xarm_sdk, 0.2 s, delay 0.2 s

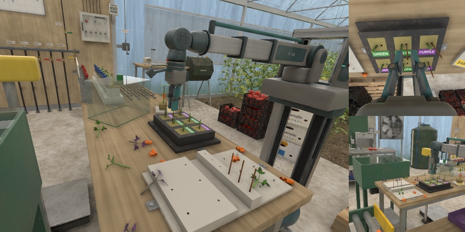R 789 -17 976, 0 -1 -100, -1 -100 1, 16. Camera 1099 543 1174, -46 -81 -35, -88 47 7
arm.set_servo_cartesian([789.2, -17.4, 976.0, 179.4, 0.2, -0.5])
arm.set_gripper_position(142)

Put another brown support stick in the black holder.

arm.set_servo_cartesian([792.5, 44.6, 1025.1, 175.1, -0.2, -1.1])
